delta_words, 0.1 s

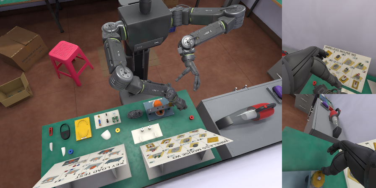R 249 948 456, 0 100 0, 97 0 -24, 49, tips 11 12 104, 20 73 105, 5 74 105, -8 34 56, -18 33 50. L 226 658 437, -42 66 -62, -81 4 59, 81, tips 13 10 103, 18 -89 104, 3 -89 105, -11 -90 102, -24 -88 86. Base. Camera 1028, 0 87 50, 100 0 0

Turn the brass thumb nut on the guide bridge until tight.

R left 7 down 1 near 5 tipaway 0 open 11t497489500i500500499m500500500r500500501l500500500 L left 1 tipaway 0 B500500500
